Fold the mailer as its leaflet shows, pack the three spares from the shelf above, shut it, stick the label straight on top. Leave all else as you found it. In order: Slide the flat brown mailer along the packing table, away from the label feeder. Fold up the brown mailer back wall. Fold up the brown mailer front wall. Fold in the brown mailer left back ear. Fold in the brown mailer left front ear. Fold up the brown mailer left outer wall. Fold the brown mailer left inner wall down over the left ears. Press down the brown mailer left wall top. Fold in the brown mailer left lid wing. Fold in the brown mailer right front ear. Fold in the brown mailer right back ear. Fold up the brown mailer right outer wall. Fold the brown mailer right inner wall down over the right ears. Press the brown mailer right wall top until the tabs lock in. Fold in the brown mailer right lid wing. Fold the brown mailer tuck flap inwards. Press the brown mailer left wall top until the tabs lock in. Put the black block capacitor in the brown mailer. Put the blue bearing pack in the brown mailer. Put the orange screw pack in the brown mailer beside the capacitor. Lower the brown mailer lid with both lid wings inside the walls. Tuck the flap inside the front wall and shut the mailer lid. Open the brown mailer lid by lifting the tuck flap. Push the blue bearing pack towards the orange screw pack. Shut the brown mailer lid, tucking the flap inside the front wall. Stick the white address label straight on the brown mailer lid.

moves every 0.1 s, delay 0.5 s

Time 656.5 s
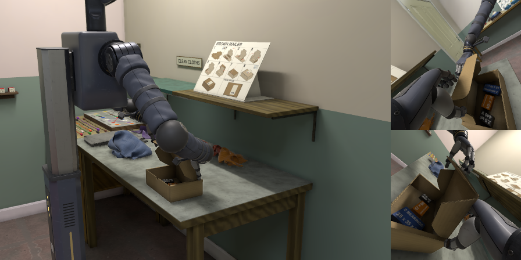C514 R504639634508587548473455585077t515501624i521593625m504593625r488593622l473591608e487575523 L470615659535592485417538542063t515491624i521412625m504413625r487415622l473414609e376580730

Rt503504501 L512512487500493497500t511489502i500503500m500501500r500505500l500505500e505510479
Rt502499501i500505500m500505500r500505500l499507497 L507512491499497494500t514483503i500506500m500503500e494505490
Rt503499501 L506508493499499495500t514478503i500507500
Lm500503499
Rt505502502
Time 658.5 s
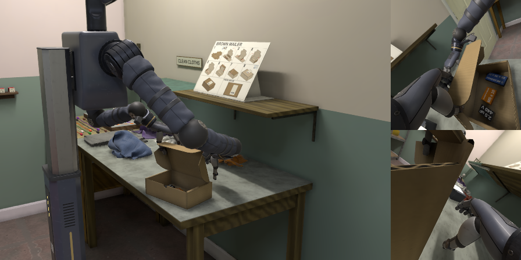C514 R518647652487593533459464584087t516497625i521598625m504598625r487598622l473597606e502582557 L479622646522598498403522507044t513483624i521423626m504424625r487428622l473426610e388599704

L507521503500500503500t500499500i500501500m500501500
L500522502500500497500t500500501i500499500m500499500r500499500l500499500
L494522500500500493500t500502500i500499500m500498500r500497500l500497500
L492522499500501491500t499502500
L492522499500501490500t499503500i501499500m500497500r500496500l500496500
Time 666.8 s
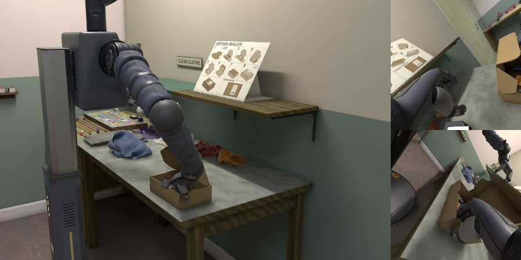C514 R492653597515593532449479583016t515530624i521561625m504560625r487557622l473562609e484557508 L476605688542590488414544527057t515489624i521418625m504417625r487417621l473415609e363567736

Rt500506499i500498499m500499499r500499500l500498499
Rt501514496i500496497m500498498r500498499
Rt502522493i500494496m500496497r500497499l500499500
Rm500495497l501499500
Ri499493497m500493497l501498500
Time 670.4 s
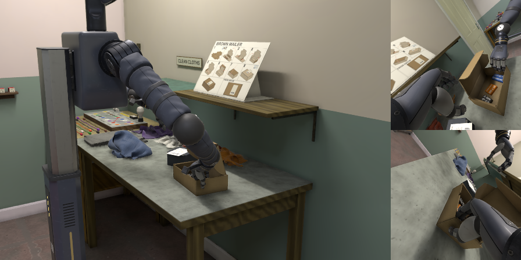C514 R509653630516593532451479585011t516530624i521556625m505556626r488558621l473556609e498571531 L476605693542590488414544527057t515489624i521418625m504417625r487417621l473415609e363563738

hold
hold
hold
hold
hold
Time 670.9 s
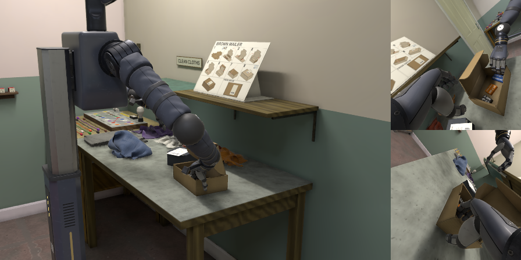C514 R509653630516593532451479585056t515511624i521581625m505582626r488582622l472584610e498571531 L476605693542590488414544527057t515489624i521418625m504417625r487417621l473415609e363563738

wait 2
R500498500
R499491499
R498483498
R498479497
R499478494500500501500
R504479482501504504500
R510479470502508507500
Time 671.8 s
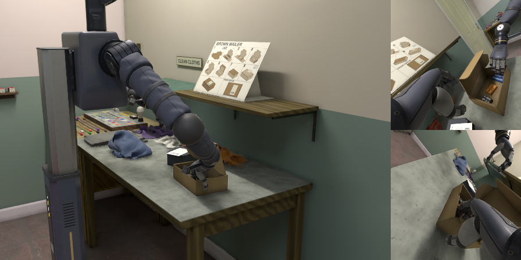C514 R509651630516593532451479585057t515511624i521582625m505582626r488582622l472585609e499570530 L476605693542590488414544527057t515489624i521418625m504417625r487417621l473415609e363563738

R514475468502510508500
R517469475503510509500m499500500
R518464484503510509500
R517461493502510509500e502473488
R515459503502510509500
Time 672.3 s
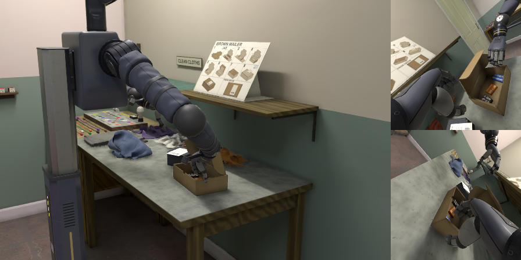C514 R511638621512594532460475588057t515511624i521582625m505582626r488582622l472585609e498561521 L476605693542590487414544527057t515489624i521418625m504417625r487417621l473415609e363563738

R511459511502510509500
R508460515502510508500
R507462515502509507500
R504476510502506505500
R502492504
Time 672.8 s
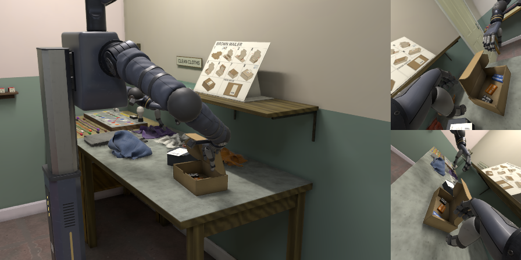C514 R520618616503594535482466592057t515511624i521582625m504582626r488582622l472585609e497547513 L476605693542590488414544527057t515489624i521418625m504417625r487417621l473415609e363563738

hold
hold
R507508505503501502500t500498500i500502500m500502500r500503500l500502500 L510505503498505500500t500502500i500498500m500498500r500498500l500498500
R515516510507502504500 L521511506496511499500e528489516
R517518512508503504500 L525511508496511499500e532487517
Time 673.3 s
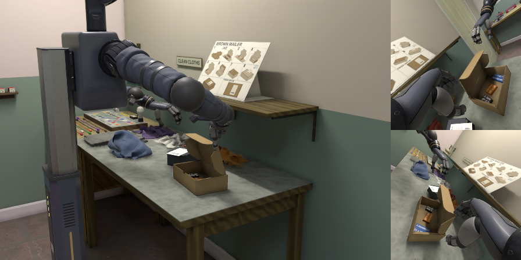C514 R522605621498593537495463593057t515511624i521582625m504582626r488582622l472585609e498542512 L476605693542590488414544527057t515489624i521418625m504417625r487417621l473415609e363563738

R513514510506502503500 L520508507497508499500e527486514
R508510507504502502500 L513506505498506499500e521488510
R505508506504502502500 L510505504498505499500
R505508506504501502500 L510505504498505499500
R506510508504501502500 L513506505498506499500
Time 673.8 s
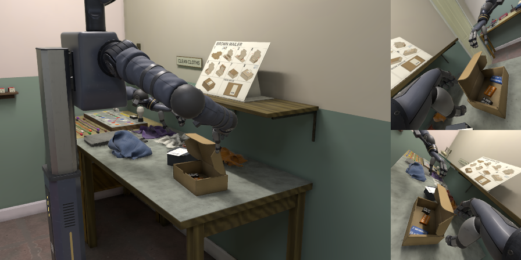C514 R527610625495589545500455589060t515509624i521584625m504584626r488585622l472587609e498550516 L483609694541589479418546535060t515491624i521416625m504416625r487415621l473413609e372560743

R504512515 L521511506497510499500
R499514523e507514517 L529514506496513498500
R493513525500500499500e507512517 L528515497496510498500
R488510522501499499500t501498500i500502500m500502500r500502500l501500501 L524514487498505499500
R484508517501499498500 L517512480500502499500e521510492
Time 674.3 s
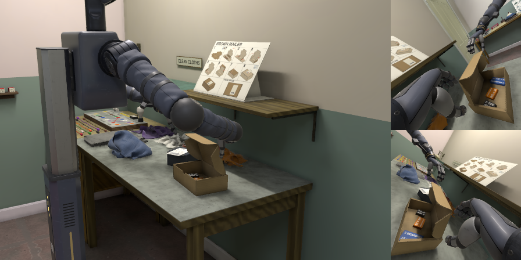C514 R531616630493585552504448585060t514509624i521584625m504584626r488585622l472587609e498560520 L491612697539587470424548543060t515491624i521416625m504416625r487415621l473413609e381560745

R482507513502499497500i500502500l500501500 L510510476501501498500t500502500i500497500m500498500r500498500
R483507509503497497500t500499500l500501500 L505508476501501498500
R484509506504496496500 L501507478501501497500i500498500
R487512502505496495500 L498508482501502496500
R488514498506495494500t500498500i500502500m500503500r500502500l500502499 L495510483501503495500
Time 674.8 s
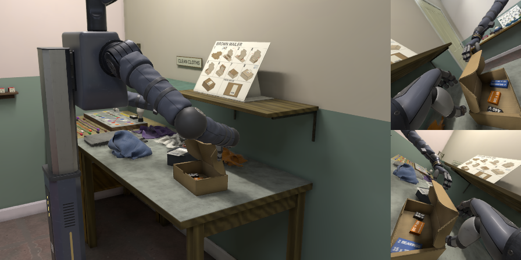C514 R527621641494584553503447585063t515508624i521585625m504585626r488586622l473588610e500567528 L503619693536585461431552550060t515491624i521416625m504416625r487415621l473413609e394574737

R490514495507495494500i500502500 L493512487501504493500
R491515494507495494500i500502500 L491513490501505491500t502500500i500498500m500497500r500498500l500498500
R491516495507495495500 L490514493500505490500
R492516496506495495500i501499501e487514506 L491516496500505491500m500498500
R495514497504497496500t500502501i501497501e493508505 L492516497500505491500t502499501
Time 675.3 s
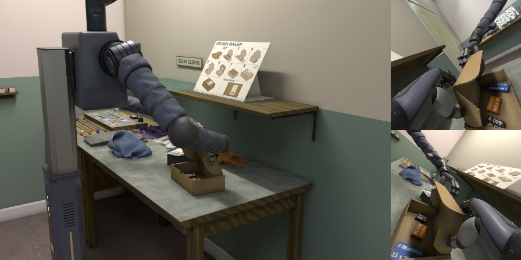C514 R519626643497580560492440580067t515505624i521588625m504586626r488587622l473589609e493575529 L503624682540583462436555553066t514495624i521413625m504414625r487413621l473413609e396579732

Rt500503501e496505503 L493515498499504492500l500499500
Ri501496501r500499500l499502499 L496511498499503495500
Rt500511500i501493501m501498499r500496500l499500500 Ll500499500
Rt500521499i501487501m501495499 Lt502499500r500501500l500501500
Rt501532496i500481501m500492499l499501499 L500503499500500500500t501493500i500503500m500502500r500505500l500505500
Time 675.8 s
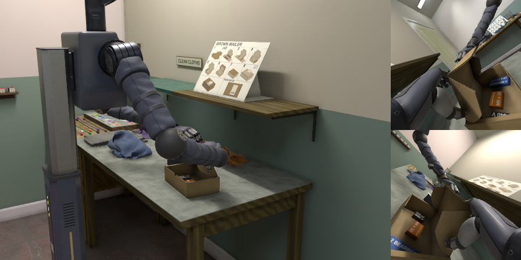C514 R515631642499573569481432571074t516502624i520594625m503589626r488589622l474587610e485582531 L499631679550576459451564559069t514496624i521412626m504411625r487411621l472411609e390588722

Rt501527497i500484501 Li500504500
Rt500511499i501493501m500499500 L501502498t501493500m500503500r500505500
Rt498497500i501500500m500503500 Ll500501500
Rt498490501i501503500m500505501 L501501498m500501500
Rt498489501i501503500
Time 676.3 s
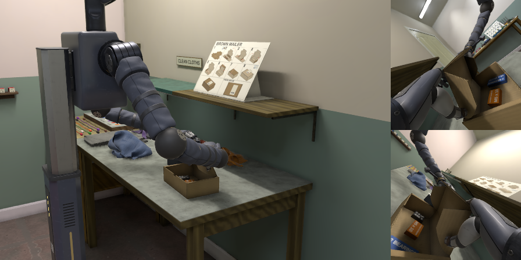C514 R515631642498573568482433572051t517518624i520585625m504583625r488585622l473584611e486582531 L497633678552573457456567560068t514495624i521412625m504412625r487414621l472413609e390590719

Rt498491501i501501501m500503501 Lt501497500i501500500m500499500
Rt498493500i501500501m500502500 Lt501498500i500499500
Rt498495500i501499501 Lt501499500
Li500499500m500499500
Rt499498500i501498500m500501500 Lt501499500
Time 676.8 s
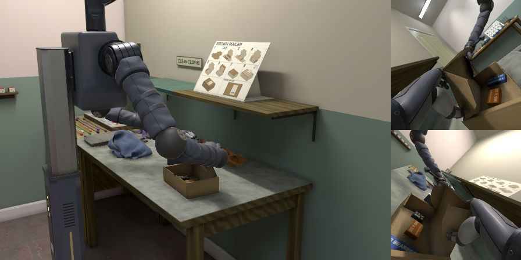C514 R515631641498573568482433572057t517515625i520589625m504586625r488585622l473584611e486582531 L497633679552574457455567560065t514494624i520415625m504414625r487417621l472415609e390590719

Rt499500500 Li501499500
Rt499504500i501496500m500499500 Lt501500500
Rt500509500i501493501m500498500
Rt500508500i501494501
R499507500t499505500i501496501 L500497500499498503500i500499500m500499500r500499500l500499500
